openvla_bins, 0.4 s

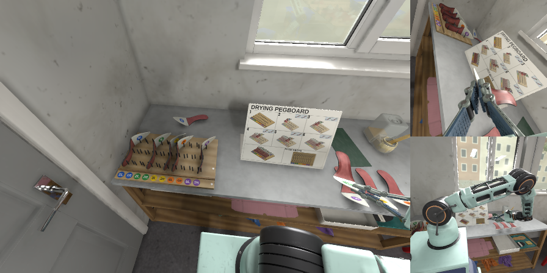R 548 188 597, -59 -29 76, 24 -95 -18, 3. Base. Head 6 49. Camera 763, 0 -66 -75

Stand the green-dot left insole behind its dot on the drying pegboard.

128 128 128 128 128 128 0 128 173 128 128 128
